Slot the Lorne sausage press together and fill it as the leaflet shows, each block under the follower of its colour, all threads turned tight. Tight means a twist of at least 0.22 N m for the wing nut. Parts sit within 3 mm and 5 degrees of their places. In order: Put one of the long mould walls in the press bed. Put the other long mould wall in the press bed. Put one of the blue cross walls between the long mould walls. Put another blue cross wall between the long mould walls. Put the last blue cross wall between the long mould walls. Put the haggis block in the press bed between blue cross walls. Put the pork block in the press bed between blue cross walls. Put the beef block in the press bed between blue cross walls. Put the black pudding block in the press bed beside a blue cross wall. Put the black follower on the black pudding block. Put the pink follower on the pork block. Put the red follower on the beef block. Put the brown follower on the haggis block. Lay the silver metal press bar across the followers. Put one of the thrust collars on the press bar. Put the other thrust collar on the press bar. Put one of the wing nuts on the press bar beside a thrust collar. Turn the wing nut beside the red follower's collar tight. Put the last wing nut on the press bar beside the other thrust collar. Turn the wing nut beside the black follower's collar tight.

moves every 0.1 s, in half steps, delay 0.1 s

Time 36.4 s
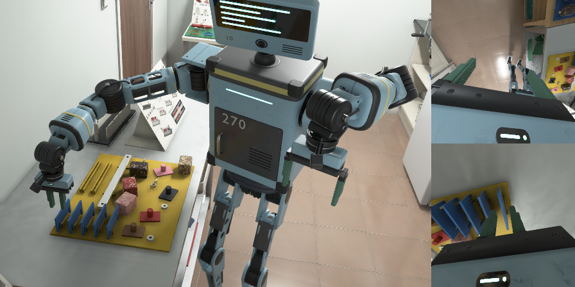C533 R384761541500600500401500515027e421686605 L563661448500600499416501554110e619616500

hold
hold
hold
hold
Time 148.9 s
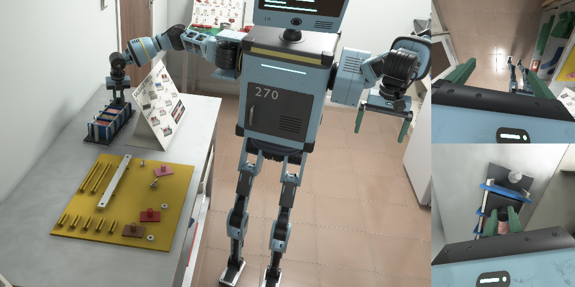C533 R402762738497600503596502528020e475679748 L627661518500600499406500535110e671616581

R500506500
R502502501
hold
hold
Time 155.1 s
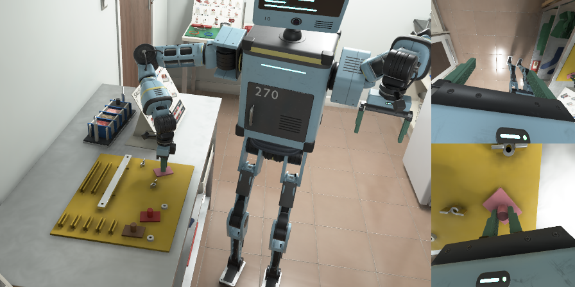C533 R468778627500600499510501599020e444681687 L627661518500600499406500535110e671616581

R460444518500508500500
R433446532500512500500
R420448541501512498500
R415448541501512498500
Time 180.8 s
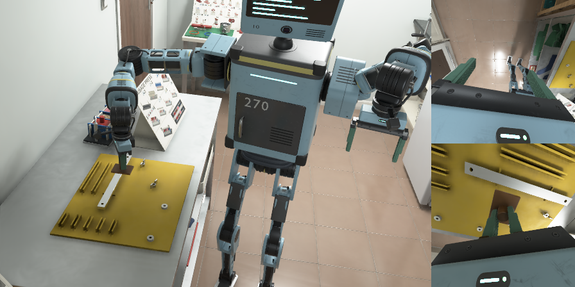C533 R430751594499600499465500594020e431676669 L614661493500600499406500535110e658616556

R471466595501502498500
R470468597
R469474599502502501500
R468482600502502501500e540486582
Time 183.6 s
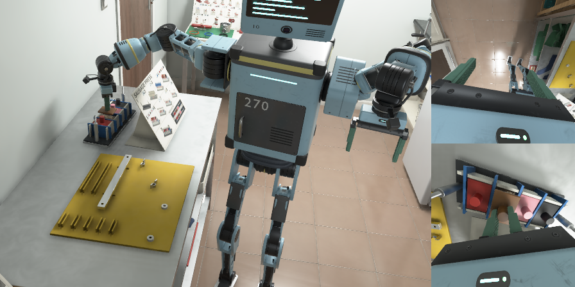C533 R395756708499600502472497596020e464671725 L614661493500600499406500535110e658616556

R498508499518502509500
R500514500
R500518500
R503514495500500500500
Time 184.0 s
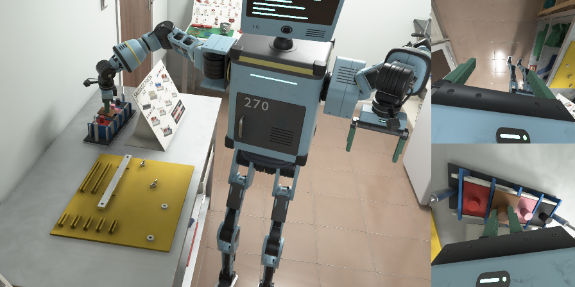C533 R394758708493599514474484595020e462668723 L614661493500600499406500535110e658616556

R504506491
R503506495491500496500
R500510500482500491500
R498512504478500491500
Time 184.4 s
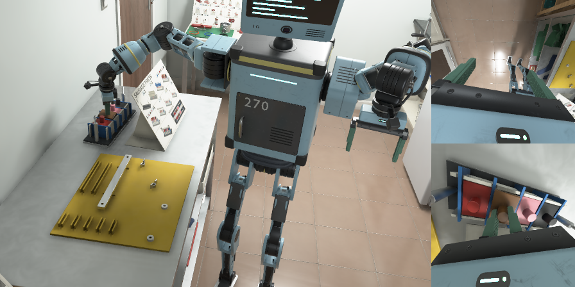C533 R395761707495599512474487596020e462669723 L614661493500600499406500535110e658616556

R496512504481500493500
R498510504489500495500
R499508502496500498500
hold
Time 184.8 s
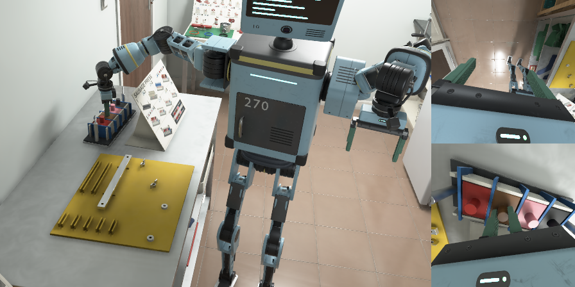C533 R394763708500600499473501596020e462674723 L614661493500600499406500535110e658616556

hold
hold
R500500500500500500510
R500500500500500500509
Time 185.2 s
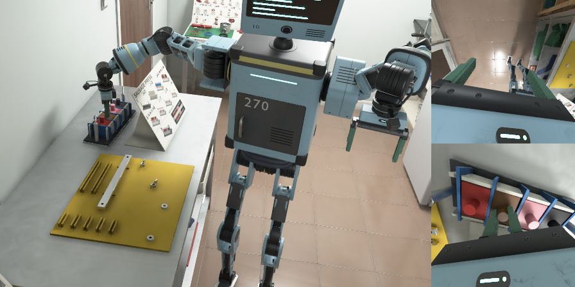C533 R394764708500600499473501596020e462674723 L614661493500600499406500535110e658616556

hold
hold
R500496500
R500474500e508494506
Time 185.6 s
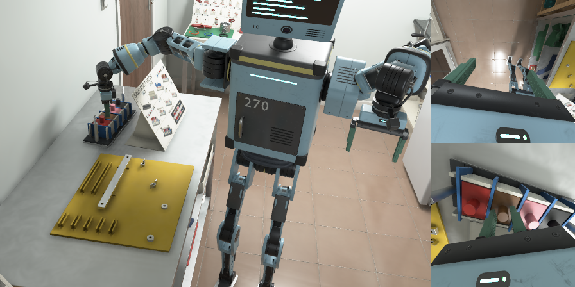C533 R394763708500600499473501596029e462674723 L614661493500600499406500535110e658616556

R502452496e513484511
R505446480500496500500e509478509
R508454457500488500521e504478504
R513470428501480498500e496482496
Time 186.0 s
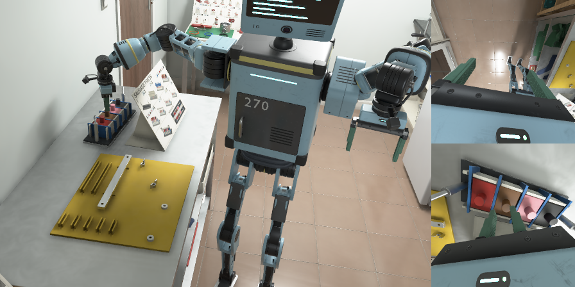C533 R395754705500600499471501596029e464671725 L614661493500600499406500535110e658616556

R516484405501474498500e486488488
R516488394500472500500e479492483
R519488393500472500500e475494479
R521490394500472500500e470498474
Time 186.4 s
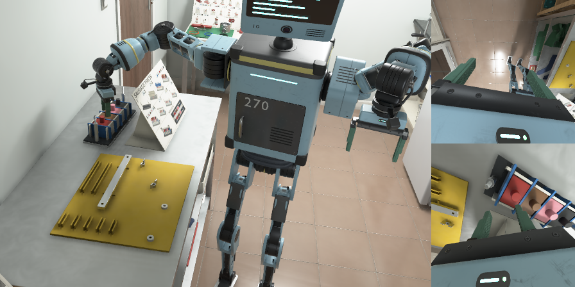C533 R399749684500600499452501588050e461668723 L614661493500600499406500535110e658616556

R520490396500472500500e468502471
R518490395498472499500e464504464
R519492393498472499500e460504458
R519498393500472500500e457508452
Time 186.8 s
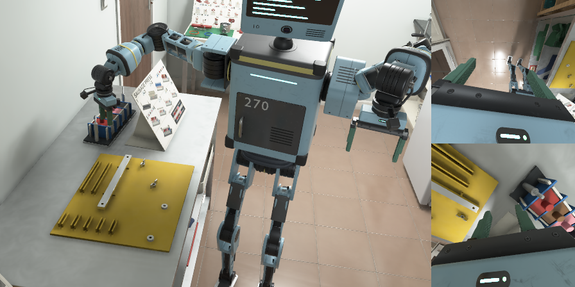C533 R403747661500600499435501576050e454668716 L614662493500600499406500535110e658616556

R519506393500472500500e454510444
R520516396500474500500e455512438
R519526398500474500500
R518534400500472500500
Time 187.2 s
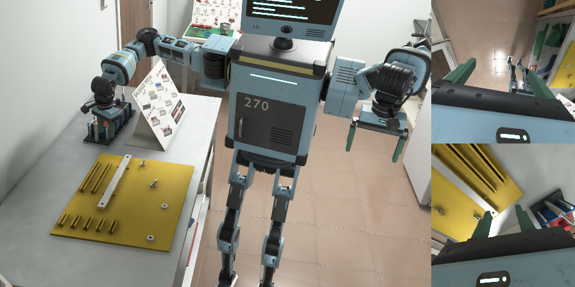C533 R408749638500600500420500560050e444670704 L614662493500600499406501535110e658616556

R517538402500472500500
R519540402498474499500
R519540402498474499500
R518540404500474500500
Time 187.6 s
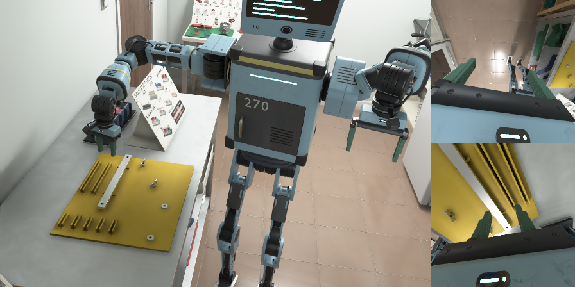C533 R412758616501600500409501542050e435673686 L614661493500600499406501535110e658616556

R517540402500474500500
R517540402499474502500
R519538407499476502500e495518406
R515530425500480500500
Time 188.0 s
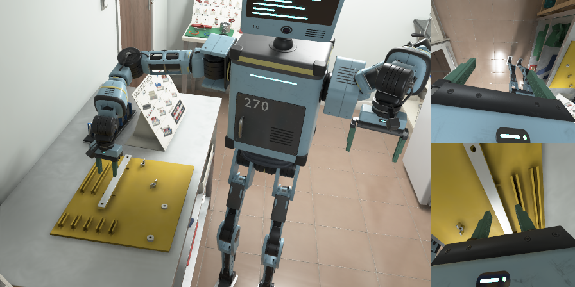C533 R416767594500600500403500523050e431678665 L614661493500600499406501535110e658616556

R509518446499486502500
R505512476500492500500
hold
hold
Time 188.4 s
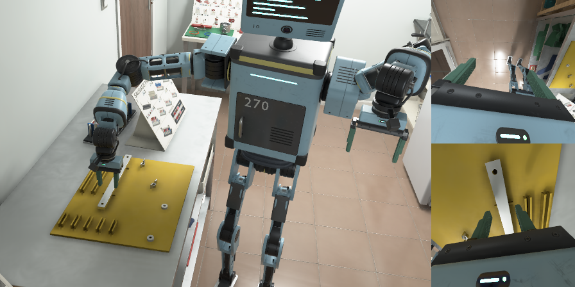C533 R418770584500600501401500514050e431681652 L614662493500600499406500535110e658616556

hold
R505506527
R507512553497500501500
R510514570
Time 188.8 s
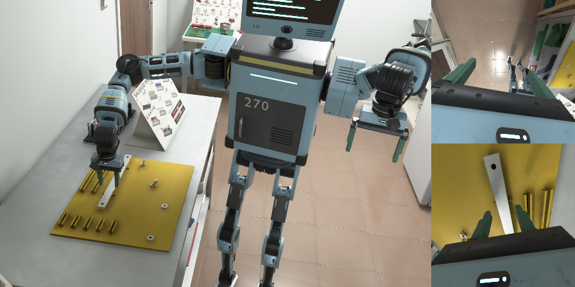C533 R419771588500600500401500514050e431681654 L614662493500600499406500535110e658616556

R512516575498502499500
R509522567498502499500
R507528553
R506534529
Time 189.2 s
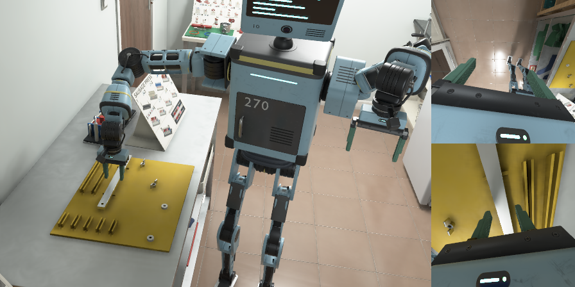C533 R421776603500600498401500515050e432679667 L614661493500600499406500535110e658616556

R502536510
R500524500
hold
hold
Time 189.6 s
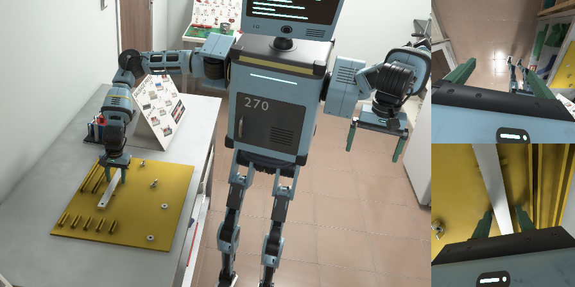C533 R421782606500600498401500515050e432681668 L614661493500600499406500535110e658616556

R500498500500500500460
R500500500500500500460
R500500500500500500460
hold
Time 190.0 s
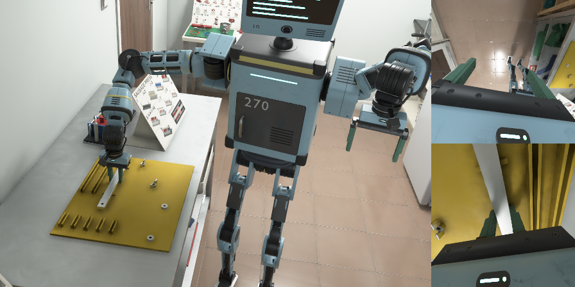C533 R421781606500600498401501515028e432681668 L614661493500600499406500535110e658616556

R500496500
R496476504
R489450513
R476440539
R462440564500502500500
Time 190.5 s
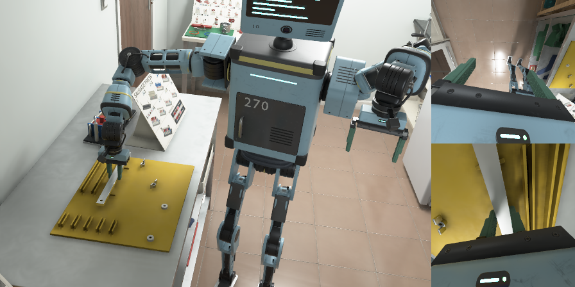C533 R420776607500600498401500515028e432679671 L614661493500600499406500535110e658616556

R453444577
R450444578501502498500
R450446578501504498500
R450444578e528488565
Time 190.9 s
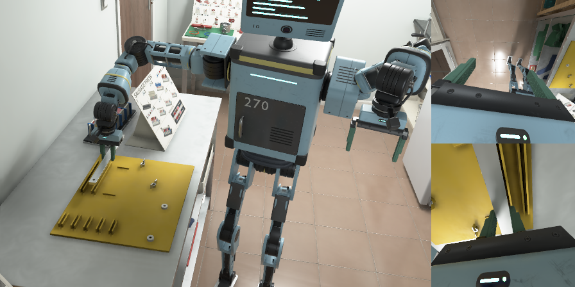C533 R410764623500600498401501516028e436673687 L614661493500600499406500535110e658616556

R451444581
R453446582502502501500
R453448582502504501500
R455450583
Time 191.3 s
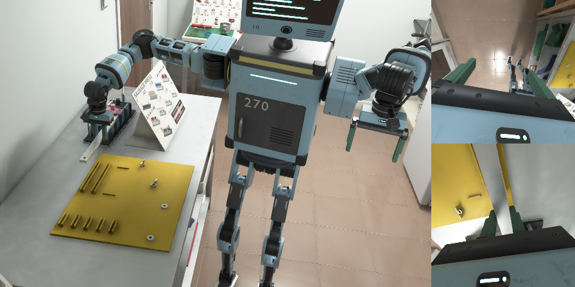C533 R399752641500600498402500518028e442670700 L614661493500600499406500535110e658616556

R464458591500502500500
R475468599500504500500e533494545
R491480605e537494547
R503492606502502501500e542494550
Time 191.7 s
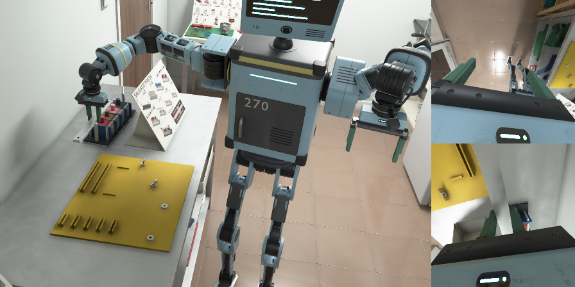C533 R391743661500600498402500520028e449668709 L614661493500600499406500535110e658616556

R509500607502502501500e544494546
R514502607e547494545
R514502607503504499500e543496539
R515502605e541498534
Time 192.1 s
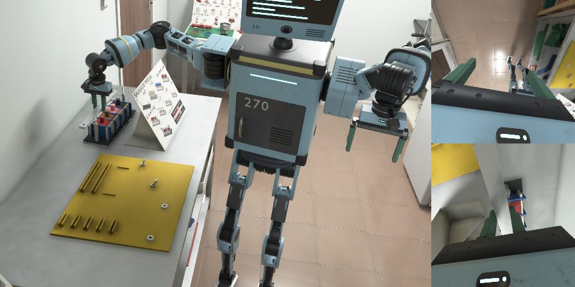C533 R393743685500600499402500521028e459666720 L614662493500600499406500535110e658616556

R515504605e539500528
R515504601500502500500e536502527
R511500581500504500500
R508500560
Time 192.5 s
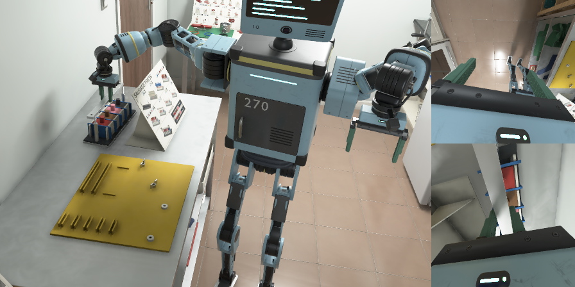C533 R396744708500600499403500523028e467667727 L614661493500600499406500535110e658616556

R503500530
R501498507
hold
hold
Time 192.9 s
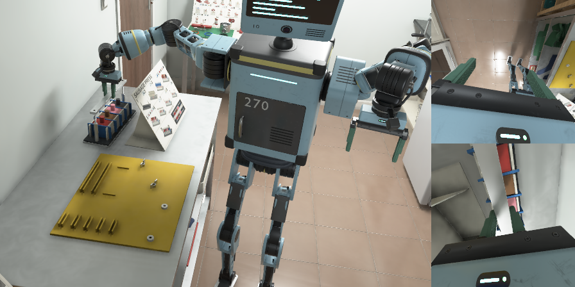C533 R397744716500600500403500524028e470667728 L614661493500600499406500535110e658616556

R499504502503500508500
R500508500504500515500
R503510499505500518500
R503510499504498515500
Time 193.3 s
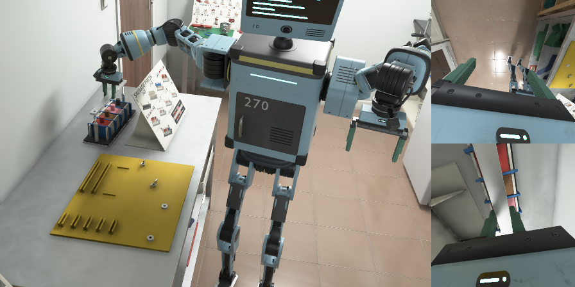C533 R397746716494600501403494524028e472666730 L614661493500600499406500535110e658616556

R501510498502498510500
R499510497
R497508501
R495504502
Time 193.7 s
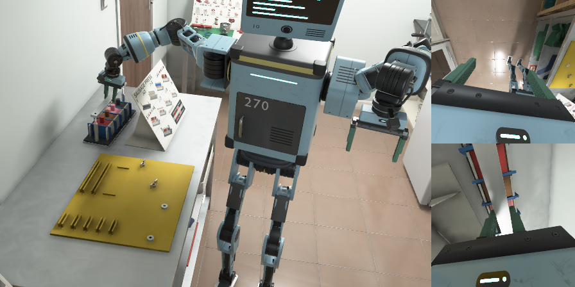C533 R397748716486599503404486523028e475666731 L614661493500600499406500535110e658616556

R493502501502502496500
R493502501501502494500
R496504500498500490500
R501506498495502487500
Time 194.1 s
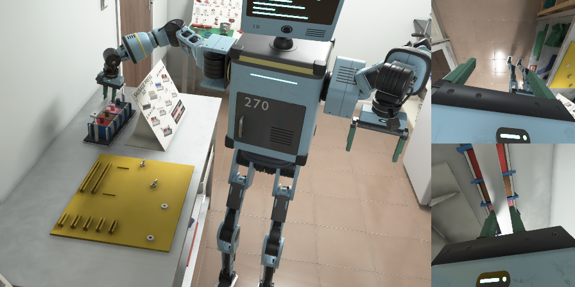C533 R396749716489599503403489523028e472667730 L614661493500600499406500535110e658616556

R503508499495502487500
R504512497495500488500
R502518496495500493500e490520493
R501522498e495522497
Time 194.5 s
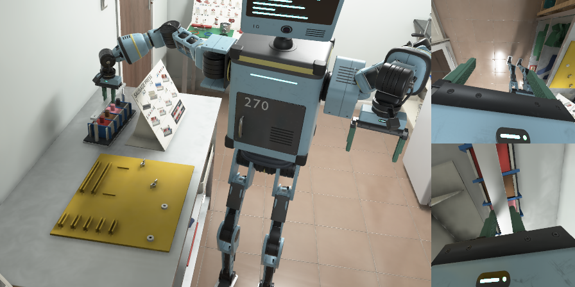C533 R396751716499600501403499523028e468669727 L614661493500600499406500535110e658616556

R501514498
hold
hold
hold
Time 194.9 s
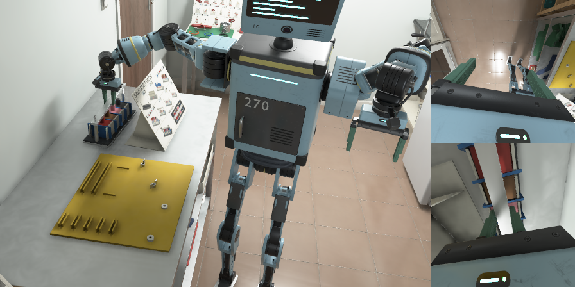C533 R396754716500600500403500523027e467671727 L614661493500600499406500535110e658616556

R500490500
R500476500
R501464498
R501462498
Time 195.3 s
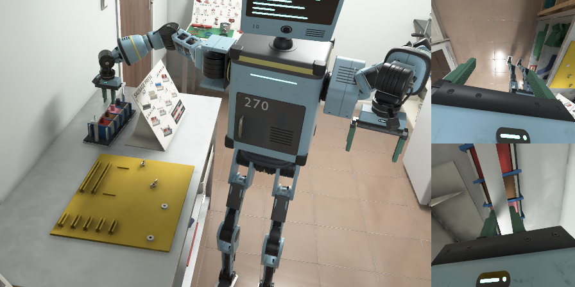C533 R396752716500600499403500523028e468670727 L614661493500600499406501535110e658616556

R501464498
R498466499
R493470501
R489478504
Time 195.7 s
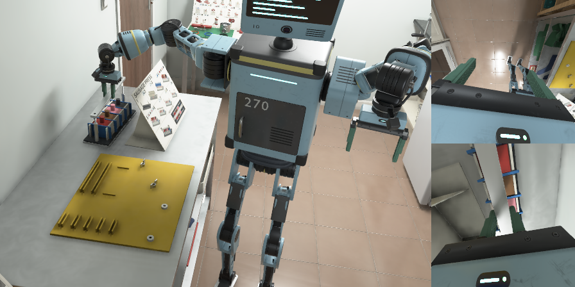C533 R396744716500600499403500523028e469666728 L614661493500600499406500535110e658616556

R490496502
R493510501
R496516500e495514497
R499518502e496516498
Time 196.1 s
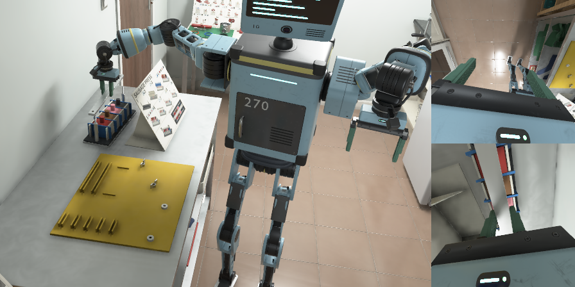C533 R394743716500600499403500523028e467666727 L614661493500600499406500535110e658616556

R500518500
R502518501
R502514501
hold
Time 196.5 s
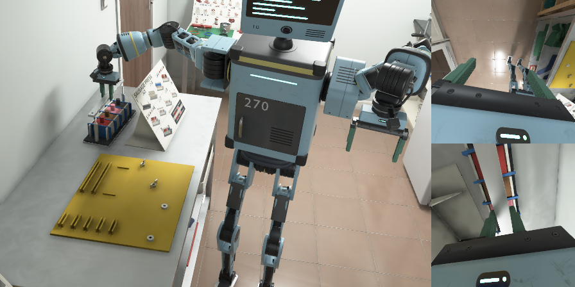C533 R394747716500600498403500523028e467669727 L614661493500600499406500535110e658616556

R507488499504500500500
R515474496
R513478497
hold
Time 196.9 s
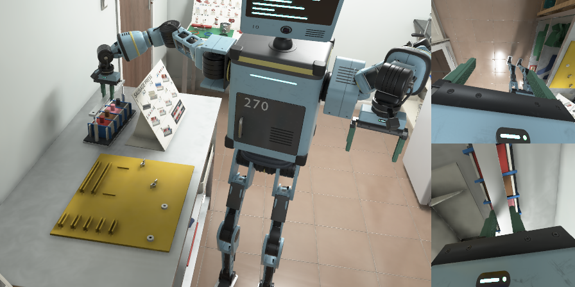C533 R395745716500600500403500523028e468667728 L614661493500600499406501535110e658616556

R500496500500500500500
hold
R501498498
R503506499498500508500
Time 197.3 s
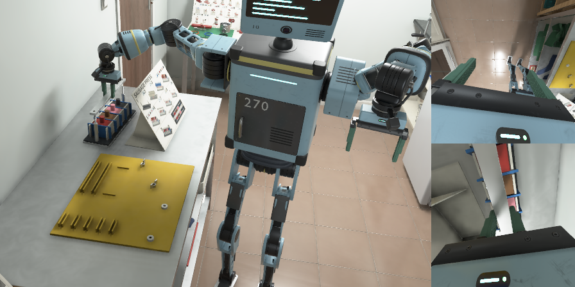C533 R396744716500600500403500523028e469666728 L614661493500600499406500535110e658616556

R504512500497500516500
R505514503497502519500
R506512501498502517500
R503506499
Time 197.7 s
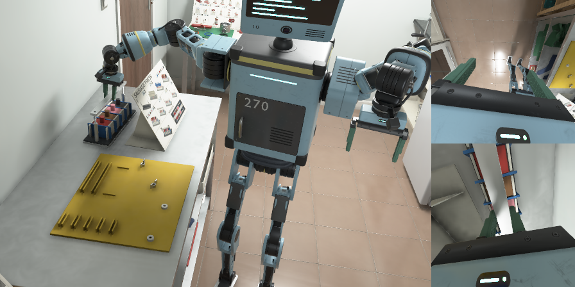C533 R397747716490600499403491524028e474667731 L614661493500600499406500535110e658616556

hold
hold
hold
R503504499499500502500
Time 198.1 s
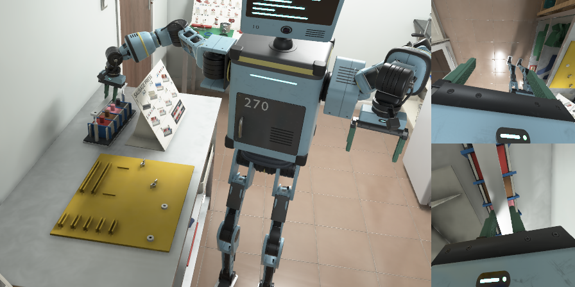C533 R397748716486599499404487525028e476667732 L614661493500600499406500535110e658616556

R502510501
R499508502501498503500
R495504502
R493506501499500497500
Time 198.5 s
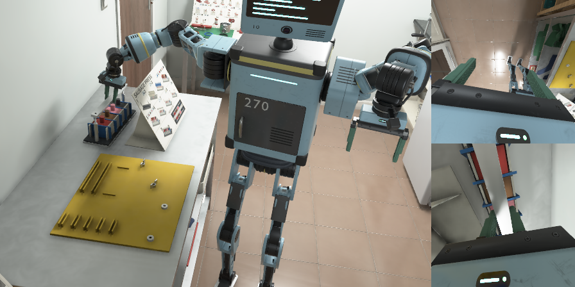C533 R397749716485599499404486524028e476668732 L614661493500600499406500535110e658616556

R493506501498500495500
R497506501498500490500e486514493
R502504501496500485500
R503504499496500485500
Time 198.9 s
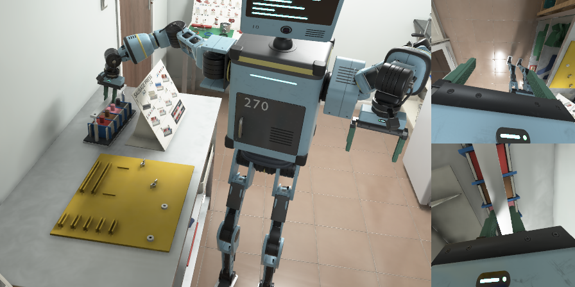C533 R396750716489599497403490524028e474670731 L614661493500600499406500535110e658616556

R503506499497500487500
R503506499
R503504499
hold
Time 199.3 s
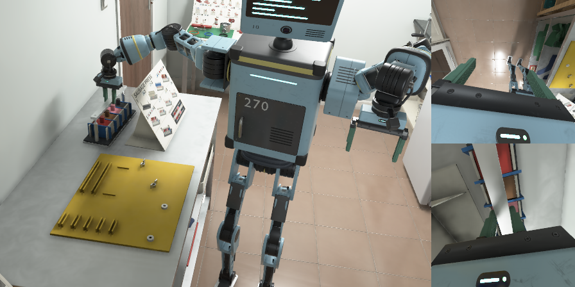C533 R397752716498600495403499524028e470671729 L614661493500600499406500535110e658616556

R500498500
hold
hold
R502512501
R502526501
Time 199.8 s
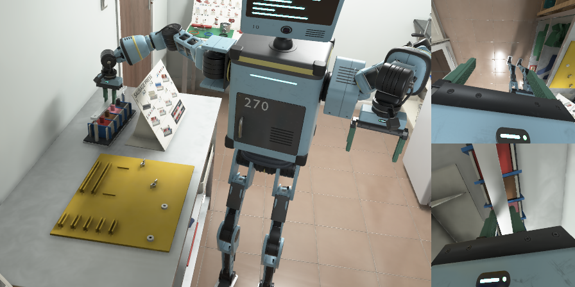C533 R397753716498600495403499524028e470672729 L614661493500600499406500535110e658616556

R503530499
R503528499501500498510
R503516499
hold
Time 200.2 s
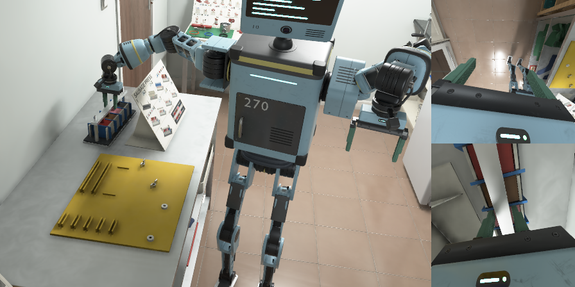C533 R397759716499600496403500524038e469674728 L614661493500600499406500535110e658616556

R500500500
R500496500
R500476500
R500452496500502500507
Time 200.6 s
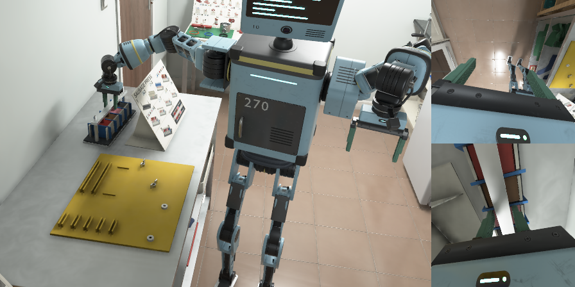C533 R397758716499600496403500524038e468674728 L614661493500600499406500535110e658616556

R498448477500504500500e506478505
R495456451500508500500e498482499
R494466426500514500500e487482491
R493476405500516500500e476484481
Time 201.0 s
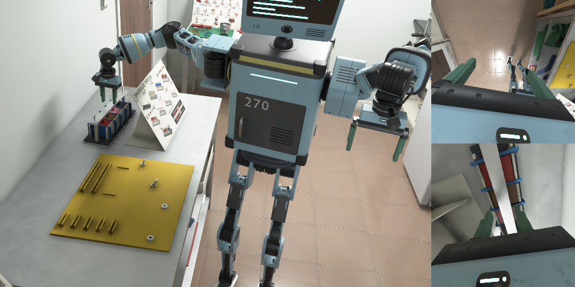C533 R396748709498600496404499529045e469669728 L614661493500600499406500535110e658616556

R493480396500516500500e469486478
R493480396500518500500e466490474
R494478399500518500500e463494471
R494480399500518500500e461496465
